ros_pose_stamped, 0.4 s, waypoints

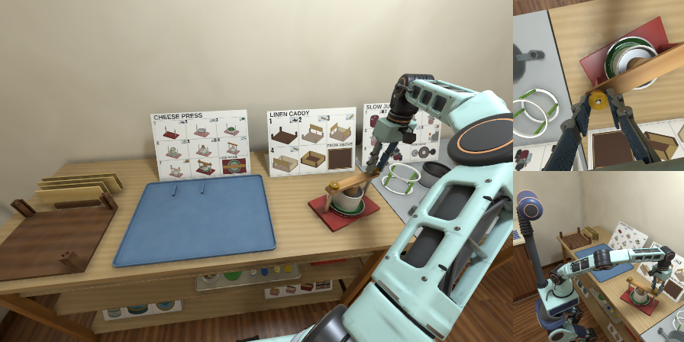R 523 -376 177, 0 -1 -100, -10 99 -1, 30. Base. Head -7 40. Camera 5 125 631, 77 -9 -64, -12 -99 0
pose: {position: {x: 0.5229, y: -0.3757, z: 0.1772}, orientation: {x: -0.051, y: 0.999, z: -0.005, w: 0.001}}
gripper: {position: 0.0304}
base: {forward: 0.0000, left: 0.0000, turn_left: 0.000}
head: {pan: -0.121, tilt: 0.690}

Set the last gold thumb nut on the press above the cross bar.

pose: {position: {x: 0.5223, y: -0.3761, z: 0.1775}, orientation: {x: -0.052, y: 0.999, z: -0.008, w: 0.001}}
gripper: {position: 0.0416}
